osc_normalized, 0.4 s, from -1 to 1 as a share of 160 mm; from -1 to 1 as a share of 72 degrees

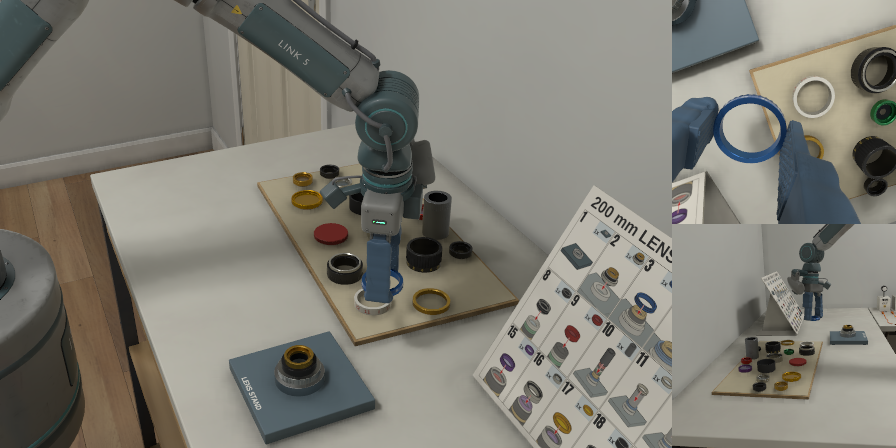R 595 -223 114, 7 9 -99, 58 81 11, 54. Base. Camera 172 -1038 757, 33 78 -53, 92 -40 0

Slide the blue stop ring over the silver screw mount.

[-0.570, -0.182, -0.039, 0.000, 0.000, 0.000, 0.08, 0.000, 0.000, 0.000]
